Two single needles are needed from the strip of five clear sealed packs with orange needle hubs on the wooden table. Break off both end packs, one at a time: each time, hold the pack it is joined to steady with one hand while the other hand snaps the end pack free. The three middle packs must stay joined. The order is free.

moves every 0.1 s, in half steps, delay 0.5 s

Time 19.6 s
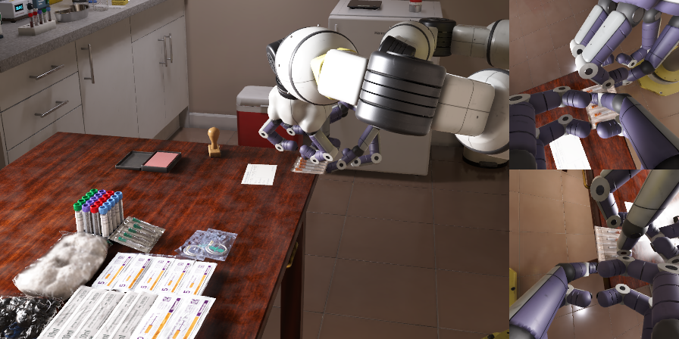C523 R550669656449579464414459531000t500500734i529518673m471518673r471482673e647612790 L533659652517587546583513446000t500497734i529482673m471482673r471518673e556575502

R499490502
R499490502 Lt499511505
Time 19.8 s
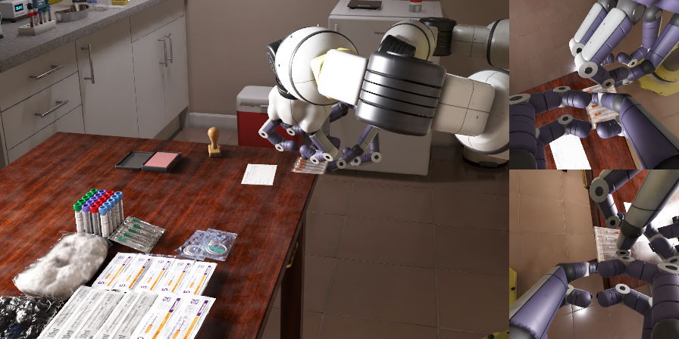C523 R550668656449578464414459532000t500500734i529518673m471518673r471482673e647612790 L533659652516587546583513446000t500497734i529482673m471482673r471518673e556575502

hold
Lt499512505
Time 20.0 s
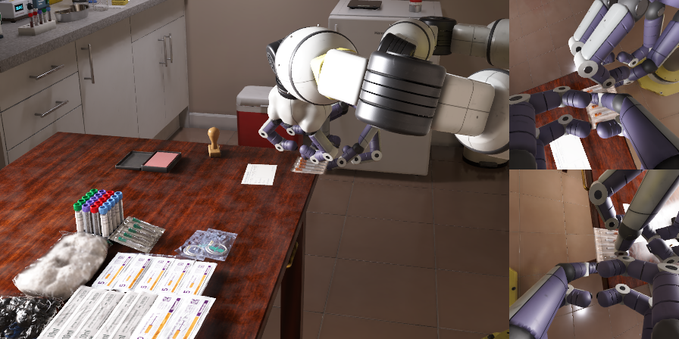C523 R550667656449579464414459531000t499499735i529518673m471518673r471482673e646611790 L533659652516587546583513446000t500498734i529482673m471482673r471518673e556575502

hold
hold
